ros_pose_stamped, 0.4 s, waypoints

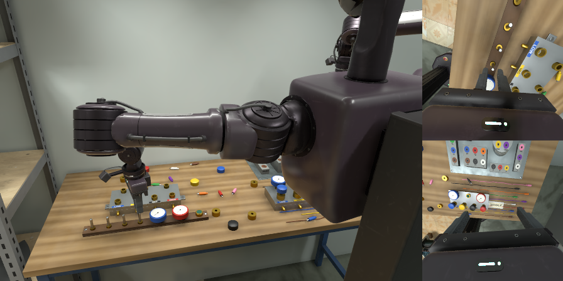R 405 -313 344, 0 0 -100, 0 -100 0, 110. L 421 441 79, 0 0 -100, 100 8 0, 21. Base. Camera -369 511 673, 84 -34 -42, -38 -93 1
right_pose: {position: {x: 0.4051, y: -0.3129, z: 0.3442}, orientation: {x: -1.000, y: 0.000, z: 0.001, w: 0.000}}
right_gripper: {position: 0.1100}
left_pose: {position: {x: 0.4214, y: 0.4405, z: 0.0793}, orientation: {x: 0.677, y: 0.736, z: -0.001, w: 0.001}}
left_gripper: {position: 0.0210}
base: {forward: 0.0000, left: 0.0000, turn_left: 0.000}

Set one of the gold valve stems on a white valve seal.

right_pose: {position: {x: 0.4053, y: -0.3130, z: 0.3440}, orientation: {x: -1.000, y: 0.000, z: 0.001, w: 0.000}}
left_pose: {position: {x: 0.4228, y: 0.4400, z: 0.0441}, orientation: {x: 0.676, y: 0.737, z: -0.001, w: 0.000}}
base: {forward: -0.0002, left: 0.0000, turn_left: 0.000}
